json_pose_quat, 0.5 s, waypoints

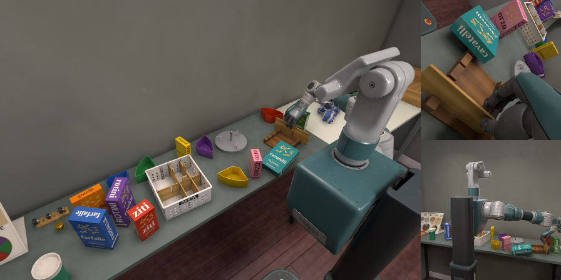R 543 -472 82, 24 3 -97, -13 99 0, 1, tips 15 38 124, 24 55 126, 6 55 125, -10 40 65, -21 39 59. Base. Camera -117 509 921, 63 -43 -65, -57 -82 -1
{"arm": {"position": [0.543, -0.472, 0.082], "rotation": [0.120, -0.066, 0.991, 0.006], "gripper": 0.001, "thumb": [0.015, 0.038, 0.124], "index": [0.024, 0.055, 0.126], "middle": [0.006, 0.055, 0.125], "ring": [-0.010, 0.040, 0.065], "little": [-0.021, 0.039, 0.059]}, "base": [0.000, 0.000, 0.000]}

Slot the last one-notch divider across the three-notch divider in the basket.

{"arm": {"position": [0.543, -0.472, 0.108], "gripper": 0.000, "thumb": [0.015, 0.042, 0.123], "index": [0.024, 0.053, 0.125], "middle": [0.006, 0.054, 0.125], "ring": [-0.010, 0.041, 0.062], "little": [-0.021, 0.039, 0.056]}}
